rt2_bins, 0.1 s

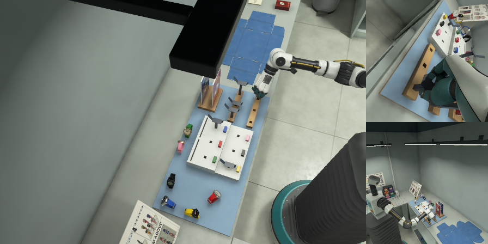R 445 -467 71, 23 -7 -97, 30 95 0, 0, tips 15 35 124, 16 58 126, 6 44 70, -10 40 62, -21 40 56. Base. Camera 696 453 1397, 9 -49 -87, -100 -7 -7

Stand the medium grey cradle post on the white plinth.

0 131 133 133 127 129 128 255 128 128 128 128 128 128 128 128 127 128 128 127 128 128 128 128 128 128
